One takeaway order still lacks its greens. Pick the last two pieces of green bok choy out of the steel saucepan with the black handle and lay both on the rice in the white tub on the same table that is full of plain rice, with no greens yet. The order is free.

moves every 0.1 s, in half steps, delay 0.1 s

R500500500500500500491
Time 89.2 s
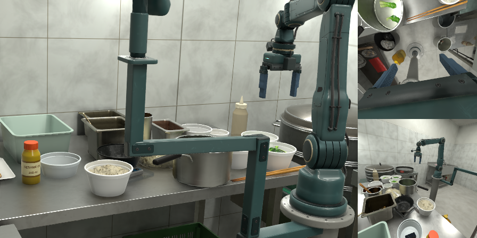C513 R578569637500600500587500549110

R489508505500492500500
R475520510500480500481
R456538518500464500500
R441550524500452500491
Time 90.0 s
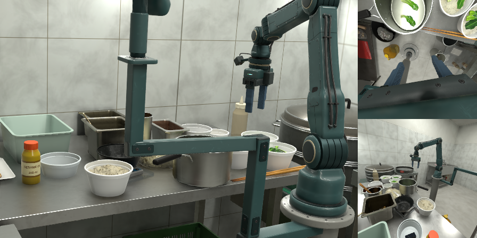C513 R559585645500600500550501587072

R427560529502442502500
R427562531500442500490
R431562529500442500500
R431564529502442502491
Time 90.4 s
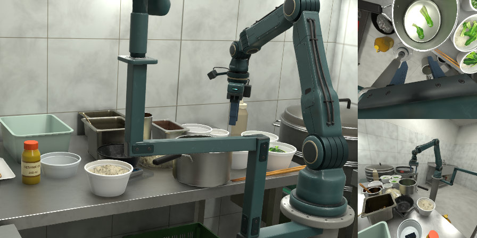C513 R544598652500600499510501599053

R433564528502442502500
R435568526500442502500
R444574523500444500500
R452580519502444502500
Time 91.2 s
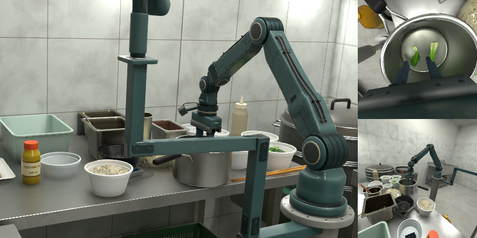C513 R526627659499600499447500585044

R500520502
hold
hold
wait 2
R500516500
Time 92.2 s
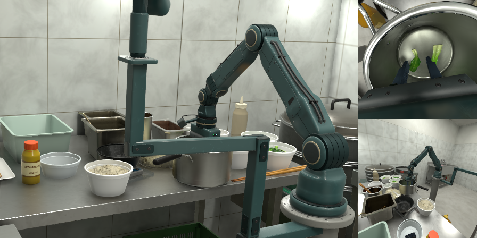C513 R526637659499600499448500586044

R498548500
R498532500
R500520500
R500510500
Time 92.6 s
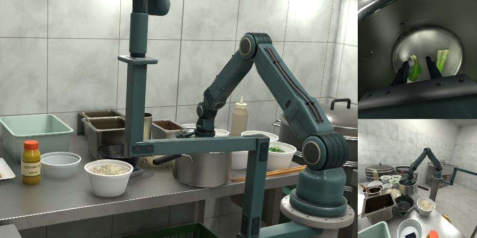C513 R526646659499600499449500586044

hold
hold
R500500500500500500463
hold
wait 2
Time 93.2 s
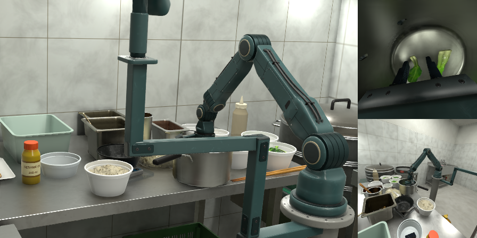C513 R526647659499600499449500586044

hold
hold
hold
hold
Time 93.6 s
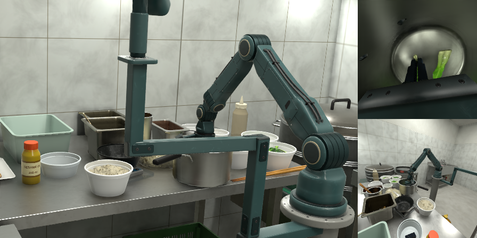C513 R526647659499600499449500586005

R500492502
R500480502
R500460504
R502442504
R501430506
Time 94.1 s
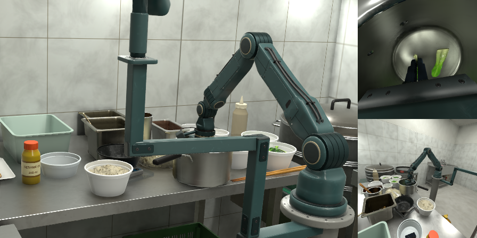C513 R526643659499600499449500586005

R501422506
R500430504
R500448504
R500472502
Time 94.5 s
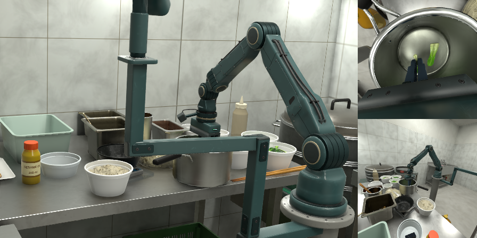C513 R526628660498600499449500586005

hold
hold
hold
hold
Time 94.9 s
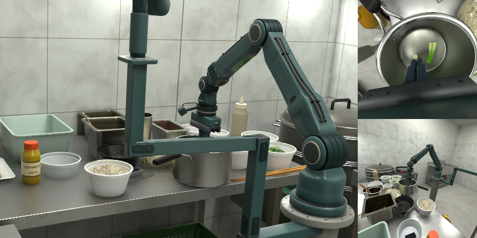C513 R526624661499600499449500586005

hold
hold
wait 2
R500476500
R500448500
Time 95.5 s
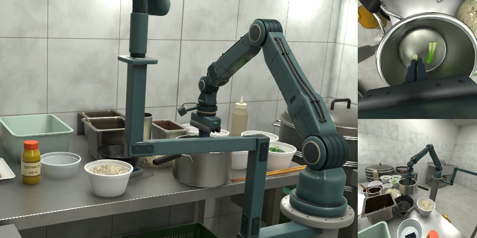C513 R526624660499600499449500586005

R496414498
R487402493500502500500
R460410480500504500500
R433440465500506500500
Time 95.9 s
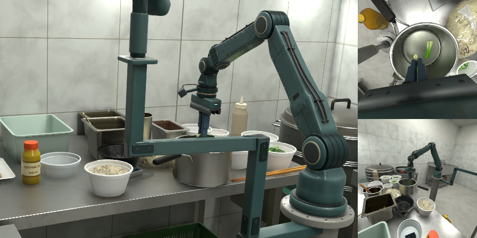C513 R522605659498600499450500587005

R410472453500506498500
R399492448500506498500
R395504446500506500500
R397506446500506502500
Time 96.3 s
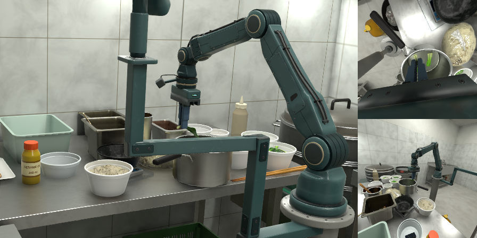C513 R503601649499600500454500589005

R395506446500506500500
R395506446500506500500
R395504446500506500500
R397504448500506500500
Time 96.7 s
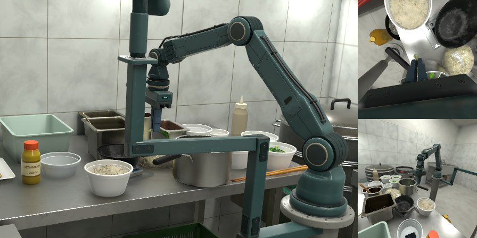C513 R481602638500600500458500591005

R397506448500506500500
R399512448500506502500
R400530450500506502500
R412550459500506500500
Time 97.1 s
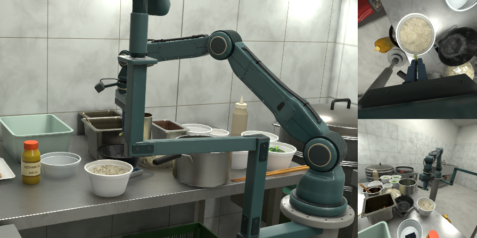C513 R462604629499600500462500592005

R430574473500506500500
R451588485500506500500
R473584493
R484568498
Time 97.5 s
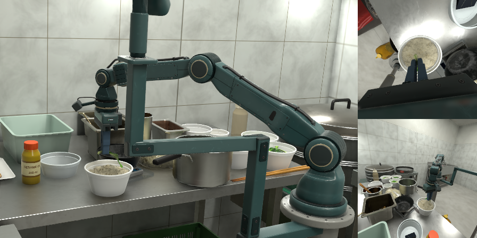C513 R449622623500600500466500594005

R492546501
R494532501
R496514500
hold
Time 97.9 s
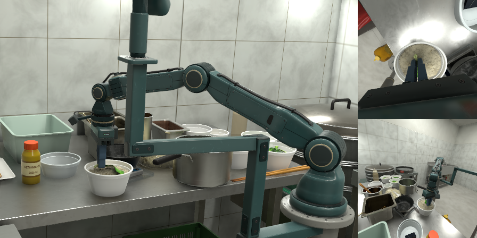C513 R447629624500600500466500594005

R500500500
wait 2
R500500502500502500521
hold
R500500500500500500500
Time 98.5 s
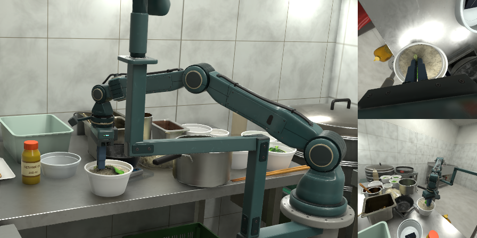C513 R447629624500600500466500594005

hold
hold
hold
R500486500
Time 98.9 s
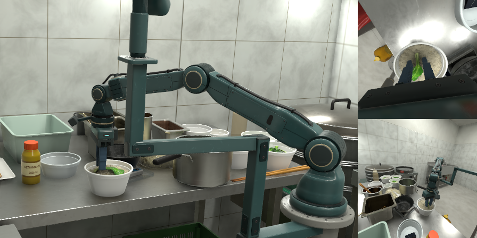C513 R447629624500600500466500594026

R500464500
R511436507500502502536
R530420519500504502500
R555422537500506502500
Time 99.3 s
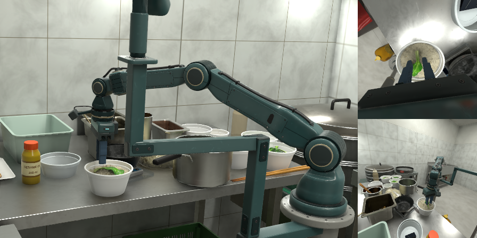C513 R449620625499600500467500594026

R577450552498506502500
R593476561498506502500
R596492564500506502500
R598498566500506502500
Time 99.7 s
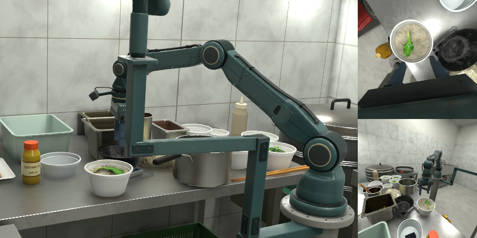C513 R462611633498600499471500596062

R596500566500506502500
R598500566500506502500
R596500564500506502500
R596500566500508502500
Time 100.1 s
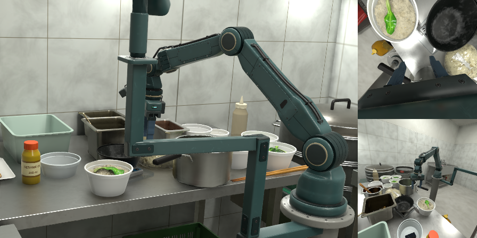C513 R485611648495600499475499597062

R596500566498508502500
R598500566498506502500
R598502564500506502500
R593518561500506502500
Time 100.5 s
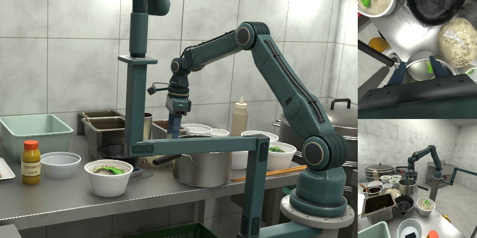C513 R505611661493600498480500598062

R579544554500508502500
R557566538
R528576519500504500500
R507566507
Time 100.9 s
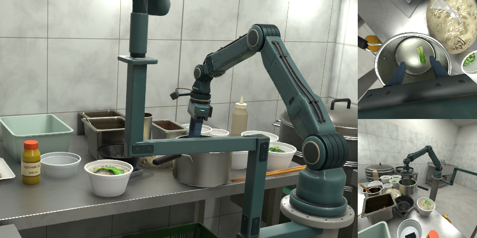C513 R520620671492600498484500599062

R500548500
R500526500
R500512500
hold
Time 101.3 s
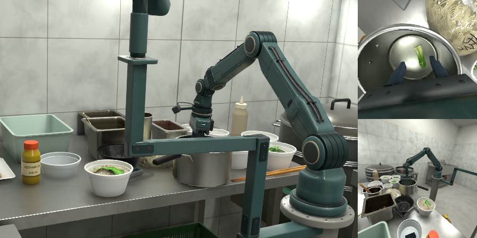C513 R520629671492600499485500599062

hold
hold
R500516500500500500497
R500534500
R500554500
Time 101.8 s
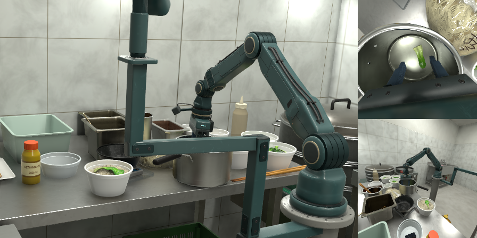C513 R520630671492600499485500599062

R500560500500498500500
R500558500
R500546500
R500532500
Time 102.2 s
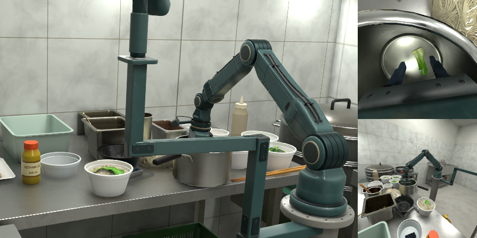C513 R520642671492600498484500599061

R500522500
R500510500
hold
hold
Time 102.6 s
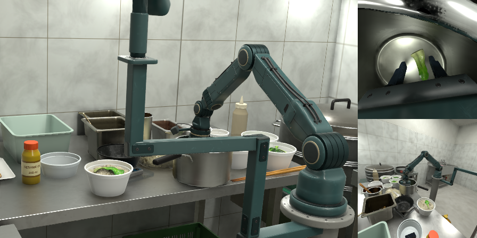C513 R520647671492600498484500599059

R500500500500500500460
R500500500500500500460
R500500500500500500460
hold
R500500500500500500460
hold
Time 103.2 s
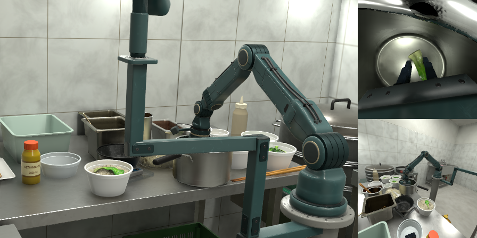C513 R520647671492600498484500599021

R500500500500500500497
hold
R500494500
R500480500
